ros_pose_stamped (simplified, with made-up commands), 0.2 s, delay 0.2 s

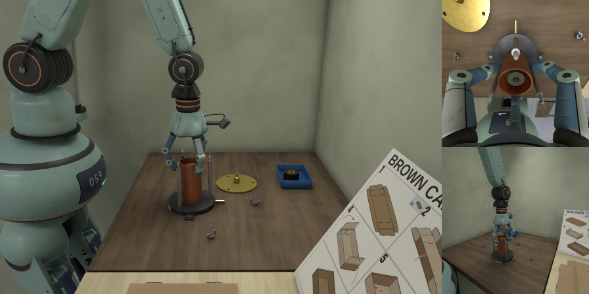R 359 7 912, 0 0 -100, -38 -93 0, 65, tips 0 -40 146, 35 20 146, -35 20 146. Camera 553 -808 1274, -13 93 -35, 99 14 0
pose: {position: {x: 0.3590, y: 0.0069, z: 0.9123}, orientation: {x: -0.981, y: 0.192, z: 0.001, w: 0.001}}
gripper: {position: 0.0647}
thumb: {thumb_x: 0.0000, thumb_y: -0.0404, thumb_z: 0.1464}
index: {index_x: 0.0352, index_y: 0.0200, index_z: 0.1463}
middle: {middle_x: -0.0348, middle_y: 0.0200, middle_z: 0.1462}

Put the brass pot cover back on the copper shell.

pose: {position: {x: 0.3591, y: 0.0069, z: 0.9627}, orientation: {x: -0.981, y: 0.192, z: 0.001, w: 0.001}}
gripper: {position: 0.0649}
thumb: {thumb_x: 0.0000, thumb_y: -0.0412, thumb_z: 0.1464}
index: {index_x: 0.0355, index_y: 0.0203, index_z: 0.1463}
middle: {middle_x: -0.0345, middle_y: 0.0200, middle_z: 0.1462}
